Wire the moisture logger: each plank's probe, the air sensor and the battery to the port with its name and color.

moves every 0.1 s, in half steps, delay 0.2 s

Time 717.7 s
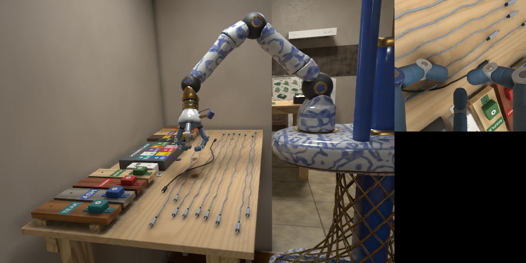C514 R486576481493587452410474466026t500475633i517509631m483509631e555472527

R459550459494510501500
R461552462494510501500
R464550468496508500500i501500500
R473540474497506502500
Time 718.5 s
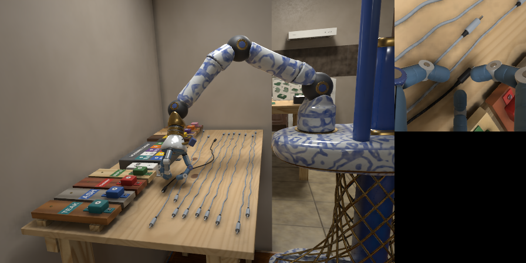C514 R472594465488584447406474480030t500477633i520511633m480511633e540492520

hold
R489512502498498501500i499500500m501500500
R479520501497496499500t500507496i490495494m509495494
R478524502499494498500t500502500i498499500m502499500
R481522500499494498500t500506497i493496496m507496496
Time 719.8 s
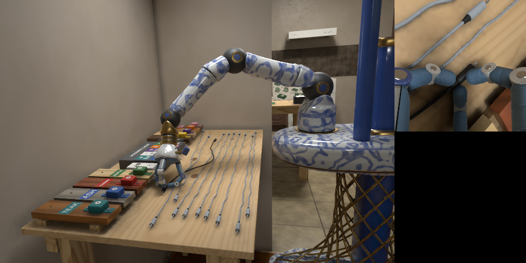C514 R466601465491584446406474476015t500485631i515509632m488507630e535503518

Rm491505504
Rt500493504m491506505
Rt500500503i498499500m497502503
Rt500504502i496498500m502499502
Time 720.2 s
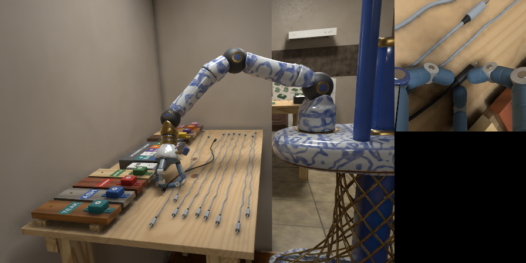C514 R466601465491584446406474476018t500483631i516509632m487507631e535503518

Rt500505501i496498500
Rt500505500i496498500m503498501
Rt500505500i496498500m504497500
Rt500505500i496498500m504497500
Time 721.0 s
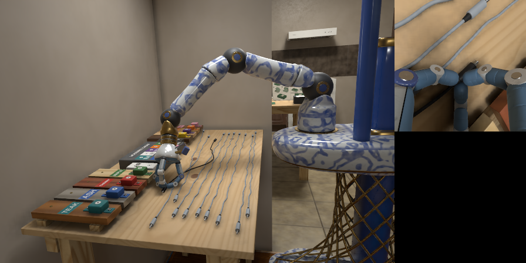C514 R466601466491584446406474476007t500489633i511506632m492506634e535503519

Ri495497498
hold
R500508500
R500504500
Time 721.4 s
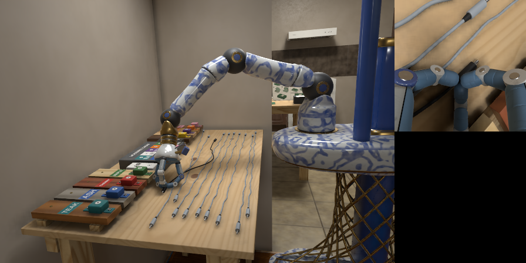C514 R466601465491584446406474476004t500489633i508504630m492506633e535503519

R499496498t500504497i498500500m505495495
R499490498
R500484500
R501478502t500504498i500500501m504496496
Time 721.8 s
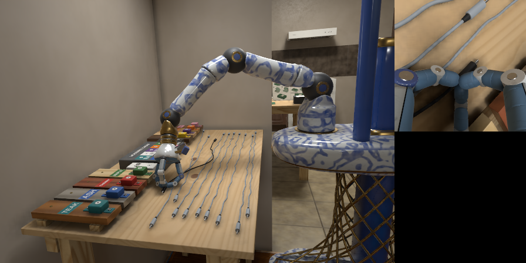C514 R466600465491584446406474476002t500490632i506503629m492506633e535502519

R500474500
R500468500
R500466500i499500500m505496496
R501480502
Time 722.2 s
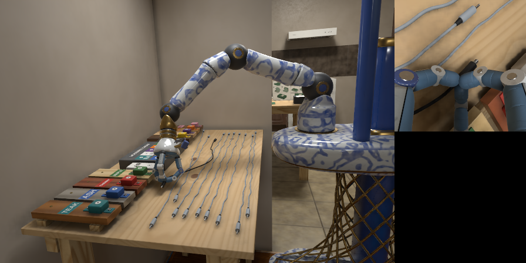C514 R466595465491584446406474476002t500490633i506503630m492506633e536499519

R500494500
hold
hold
hold
hold
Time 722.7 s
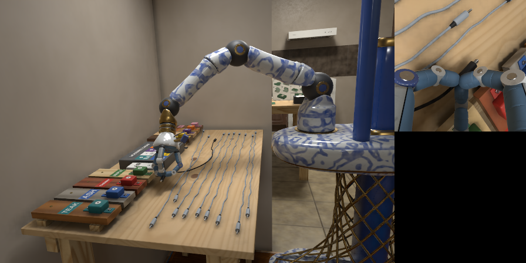C514 R466591465491584446406474476002t500490633i506503630m492506633e538496519

R500504500
hold
hold
hold
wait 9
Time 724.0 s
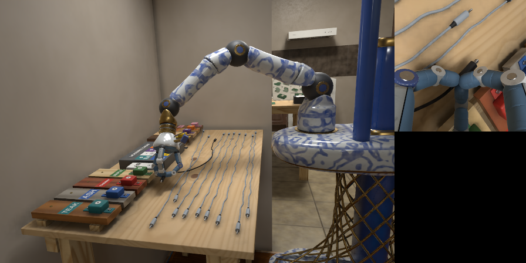C514 R466591465491584446406474476002t500490633i506503630m492506633e537496519

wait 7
R493486511
R483466522
R472446535
R467432546
R472432559
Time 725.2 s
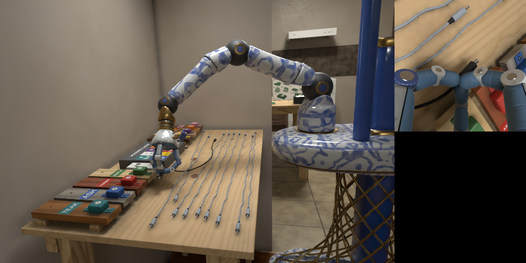C514 R464587468491584446406474476002t500490633i506503630m492506633e538495519

R481440574
R495452594i498499500m506495496
R506462608500498500500t500505497i498499499m506495495
R514472610503498501500i497499499m507494495
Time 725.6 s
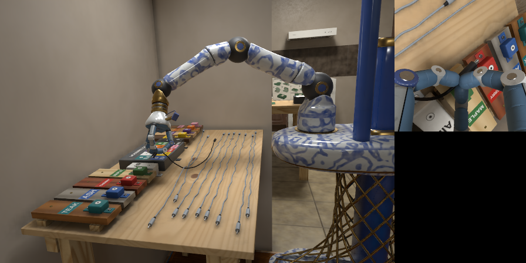C514 R459573480491584446406474476002t500490633i506503630m492506633e539492524

R516476605508496502500m507494494
R514480594518492503500
R514484582525490504500
R512488572531488505500
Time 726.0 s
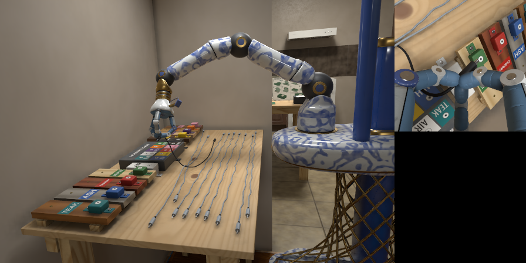C514 R461565504491585448407474474002t500490633i506503630m492506634e544488535

R511490566536486506500
R511494558539484507500
R511496554542482508500
R511496549545482508500
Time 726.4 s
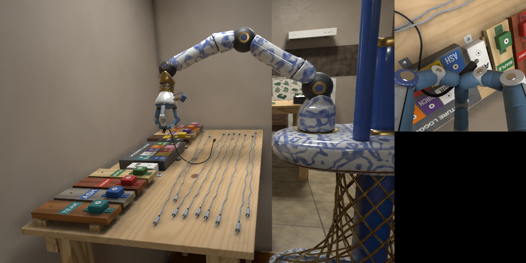C514 R464562521491594467411477461002t500490633i506503630m492506634e547482534

R512498547547482509500
R510498545549480508500
R510500545550480510500
R510500545550480510500
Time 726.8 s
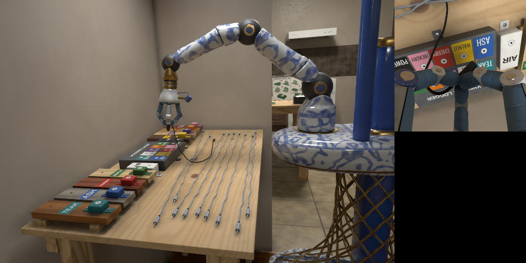C514 R466561535486599501420490441002t500490633i506503630m492506634e552475526

R512500544550480510500
R511502542548482511500
R509502543548482511500
R508506544547482509500e514494441
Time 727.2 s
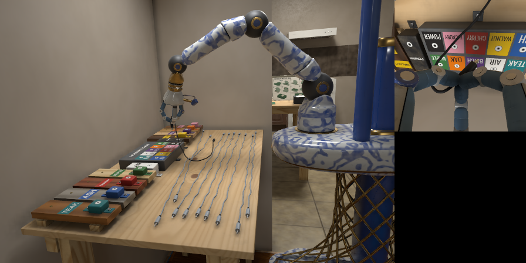C514 R468560545478593529429506430001t500490633i506503630m492506634e556471520

R507512543542484508500e506502440
R503518540537484508500
R500526539533486508500
R495540535524490505500
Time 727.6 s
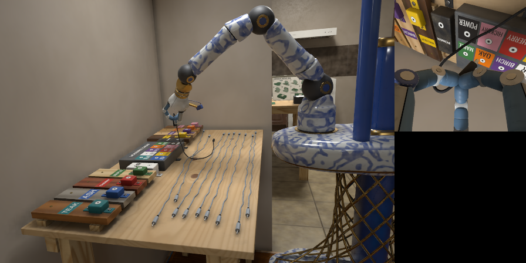C514 R470560556467577554437525426001t500490633i506503630m492506634e558470508

R488552530515494502500
R485560530
R485560525m507494495
R488550519501500502500i497498498m507494494
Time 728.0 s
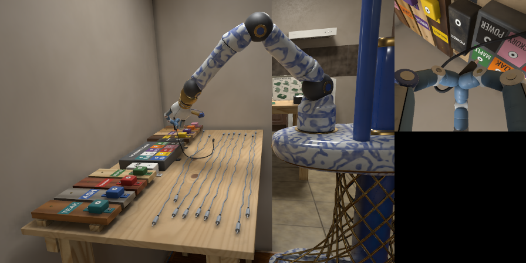C514 R468567564460566564442536427001t500490633i506503630m492506634e553478499

R493538511
R498522504i498499499m506495495
Rt500504498i499500500m505495496
hold
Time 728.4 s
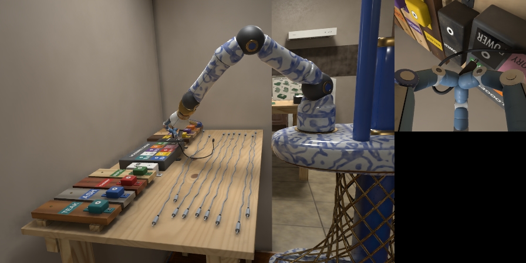C514 R466578569460565565442537427001t500490633i506503630m493506634e546487497

hold
Rm506495495
hold
hold
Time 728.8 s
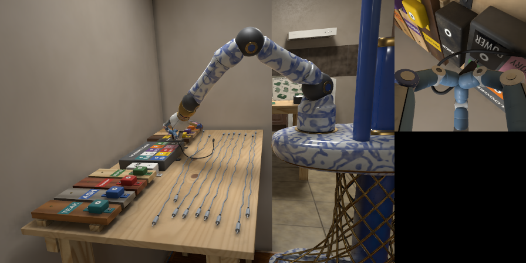C514 R465579569459565565442537427002t500491633i506503630m492506634e546488497

R496508500
R489512502
R488514503499502503500
R489516502
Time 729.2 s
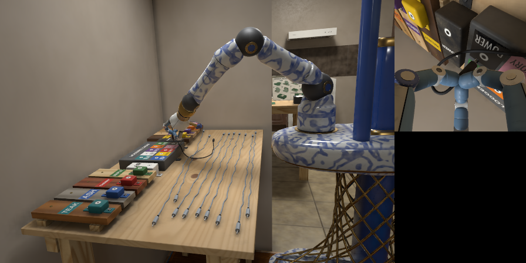C514 R465579569459565565442537427001t500491633i506503630m492506634e545489497

R491514501
R492514502
R495514503
R494518501t500506496i498499499m507494494
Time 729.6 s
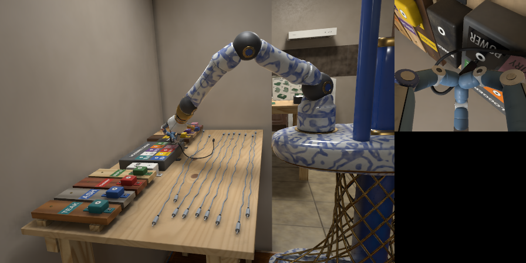C514 R462582569459564565441536428001t500490633i506503630m492506634e543492497

R496520500i497499499m508494494
R497520499m509494493
R500520500
R502518499
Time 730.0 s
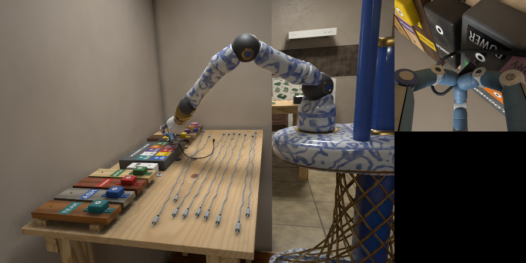C514 R461583570459564565441536428003t500489634i505503629m490506635e542493498

R504516500
hold
hold
hold
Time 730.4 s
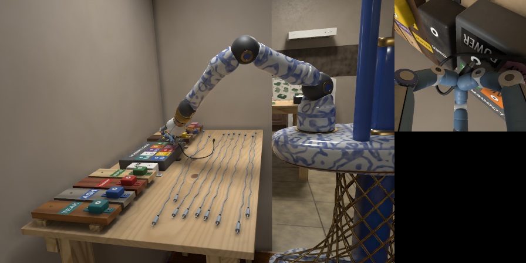C514 R461585570459564565441536427004t500490633i504503629m489508636e542495497

hold
R502508499t500508495i497498498m512489490
R502510499t500512492i493495494m517486485
R503514498t500514490i491493492m519485482
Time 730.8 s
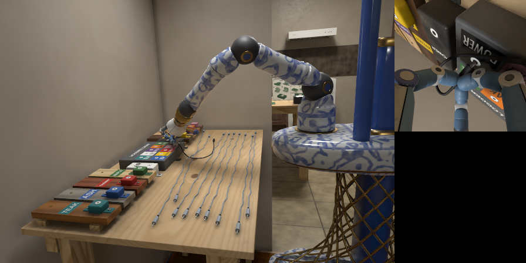C514 R461585570459564565441535427003t500490633i504503629m489508636e542495497

R504518500i491494492
R503522498m519484481
R506522499m520484481
R508524498i498496498m521486481
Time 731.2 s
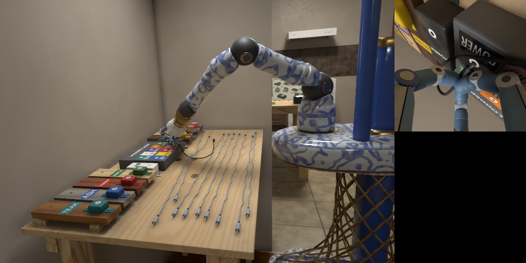C514 R461586570459564565441535427002t500490633i498501626m488508636e541496497

R508524498
R508522498
hold
R508514498
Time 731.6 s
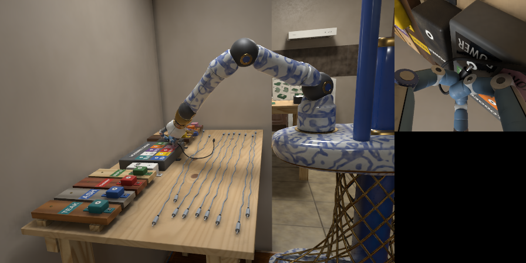C514 R461587570459564565441535427006t500490634i494498622m487509637e541497497

R508506498
R508502498
R506500499
R506502499
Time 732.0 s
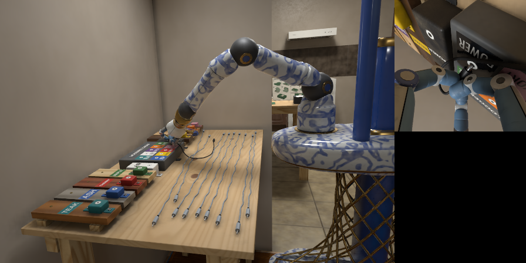C514 R461586570459564565441535427005t500490633i494498622m488510637e541496497

R506502499
hold
hold
Ri502499501m518483481
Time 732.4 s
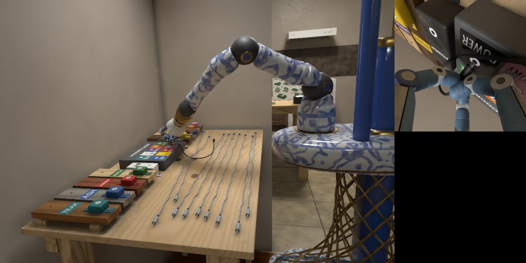C514 R461585570459564565441535427004t500491633i493499622m490510636e541495497

hold
hold
hold
hold
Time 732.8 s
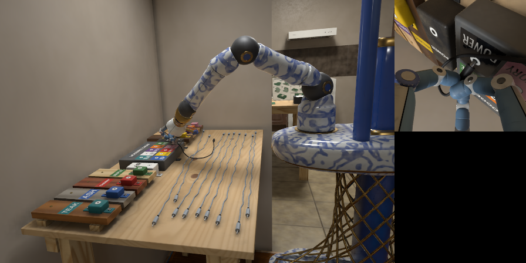C514 R461585570459564565441535427003t500491633i494499622m491510636e541495497

hold
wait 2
Rm517482482
hold
hold
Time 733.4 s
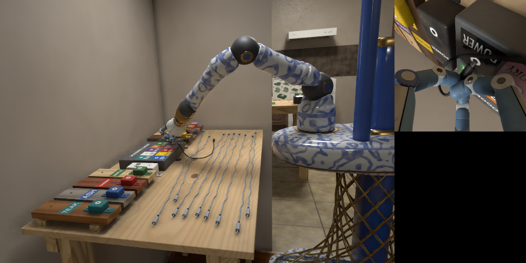C514 R461585570459564565441535427003t500491633i494499622m491510636e541495497

hold
hold
hold
hold
hold
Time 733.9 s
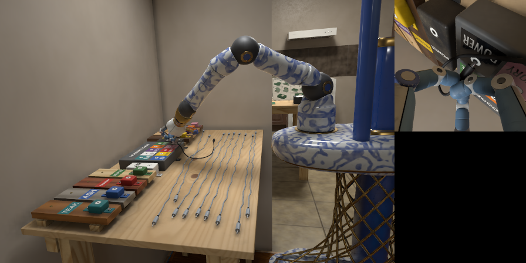C514 R461585570459564565441535427003t500491633i494499622m490510636e541495497

hold
Rt500513489m517481482
R506508499
R510508497
R514506496
R516506495
R513508495
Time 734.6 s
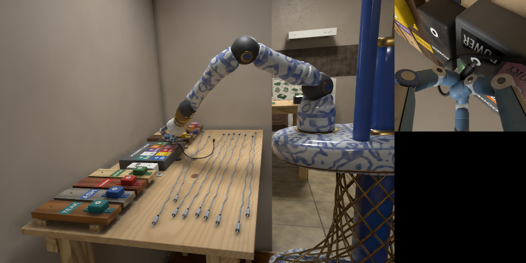C514 R461585569459564565441535427004t500491633i494499622m489509637e542494497

hold
hold
hold
R509510499
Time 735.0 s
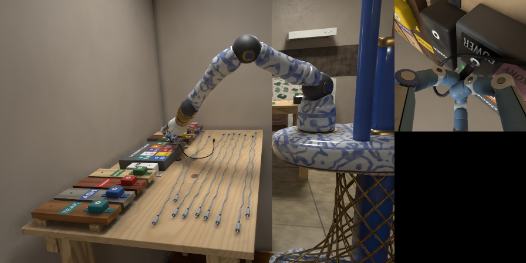C514 R463584569459564565441535427004t500491633i494499622m488508638e543494495

R512508497m520482479
R513508495
R512508493
Rt500512491m522485478
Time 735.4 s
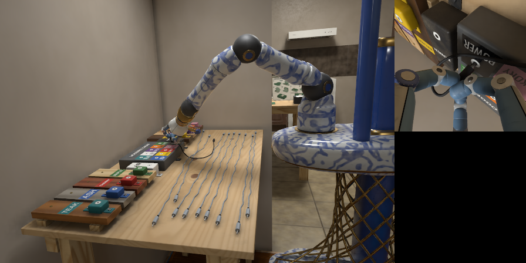C514 R464584569459564565441535428004t500491633i494499622m487507638e543494495

Rt500512492i501498504m519493484
hold
Rm519493485
Rt500511491i501498504m519492484
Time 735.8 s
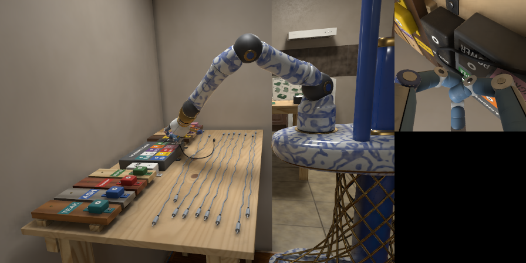C514 R465585568459564565441536427000t500494632i493499619m492501633e543494493

Rt500512491m519491484
hold
Rt500510492i504500505m516491487
Rt500504496i508503509m509495493
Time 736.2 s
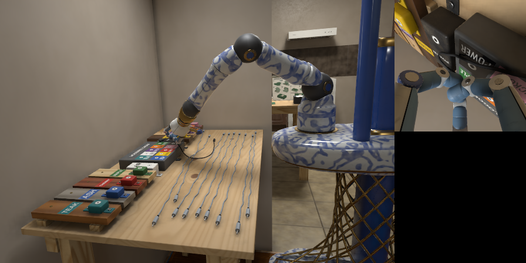C514 R465585568459564565441536427000t500495632i491497619m494503633e543494494

Rt500500499i512505512m504498498
Rm504498497
Rt500501498
hold
Ri510504510
Rm505497496
hold
R501502502498502501500i511504510m504497496
R498500504491506501500t500496499i516507511m498500497
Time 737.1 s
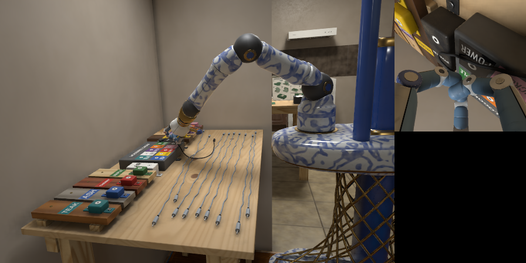C514 R465585568459564565441536427000t500493633i493498621m494505635e543494494

R494496506481514504500t500487500i523511511m490505498
R492490510471522506500t500484499i526514511m486507498
R489486509465526507500t500488499
R486484511462528506500t500494499
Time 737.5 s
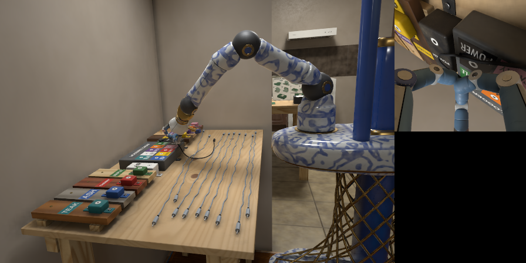C514 R464584569463570561435527429008t500485634i506503629m489508633e543490500

R486484511460530507500
R488484512460528507500m499500500
R488486512460528507500
R487488513461528509500t500501500m500499500
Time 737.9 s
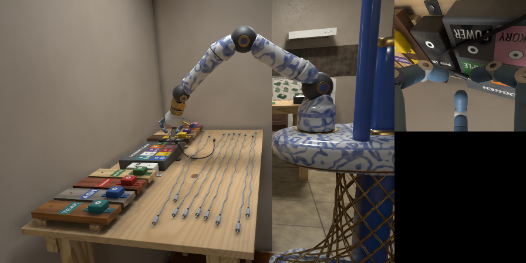C514 R462581571471583547419505441031t500476632i519512632m480513632e544484520

R487490513461528509500
R488492514460528507500
R488494514462528506500
R488498514463530508500
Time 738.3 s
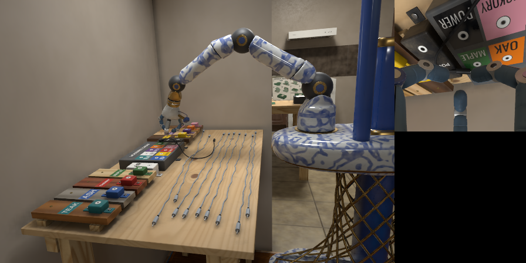C514 R459578573473592528409485462030t500477632i520512632m480512632e546484535

R488500514461530509500
R488502514460528507500
R488502514463528508500
R488506514463528508500
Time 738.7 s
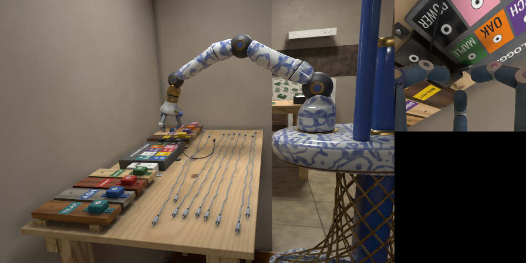C514 R457577575472596507404472489030t500477632i520512632m480512632e547489546

R489510516461528509500
R487510517461528509500
R486512515463528508500
R488514514465528507500
